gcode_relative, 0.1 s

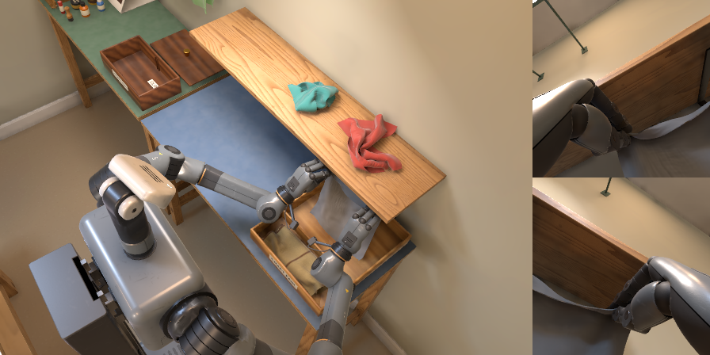R 675 -124 1116, 98 19 -9, 9 -3 99, 0, tips 15 39 123, 24 48 124, 6 48 125, -13 47 121. L 659 49 1114, 99 -11 -9, -9 -4 -99, 0, tips 13 -37 124, 24 -49 125, 6 -51 125, -13 -47 121. Base. Camera -18 -475 2259, 36 44 -82, 82 -58 5

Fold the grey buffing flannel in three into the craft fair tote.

T1 G91 G1 X-5.7 Y0.5 Z0.1
T2 G91 G1 X-7.2 Y0.1 Z-0.4
M100 (base) 6.8 0.0 0.0
